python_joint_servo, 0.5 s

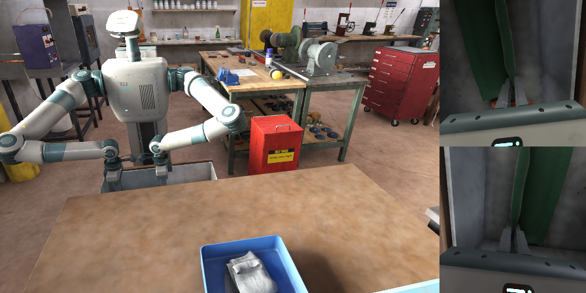R joints 70 34 -103 130 -119 83 10, 392 -117 705, 0 0 -100, 100 0 0, 10. L joints 83 24 -118 128 64 -70 21, 392 83 704, 1 0 -100, -100 0 -1, 10. Torso joints 643. Base. Camera 1407 146 1499, -86 17 -49, 20 98 0
right.servo_j([1.222, 0.585, -1.805, 2.265, -2.072, 1.443, 0.180])
right.gripper.move(0.010)
left.servo_j([1.441, 0.418, -2.066, 2.232, 1.109, -1.230, 0.358])
left.gripper.move(0.010)
torso.move(0.643)
base.move(0.000, 0.000, 0.000)

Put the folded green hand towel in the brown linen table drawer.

right.servo_j([1.225, 0.587, -1.799, 2.307, -2.069, 1.465, 0.213])
right.gripper.move(0.009)
left.servo_j([1.447, 0.416, -2.059, 2.270, 1.110, -1.250, 0.391])
left.gripper.move(0.009)
